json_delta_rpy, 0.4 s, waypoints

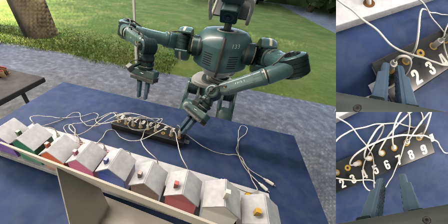R 466 -296 171, 21 -5 -98, -17 -99 1, 24. L 510 -89 69, 53 -43 -73, -64 -77 -1, 11. Base. Camera 1067 -26 597, -77 -19 -62, -29 96 7

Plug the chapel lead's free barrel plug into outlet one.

{"left": {"position": {"x": -0.1, "y": -0.3, "z": -7.0}, "grip": 0.00}, "base": {"forward": 0.1, "left": 0.0, "turn_left": 0.0}}
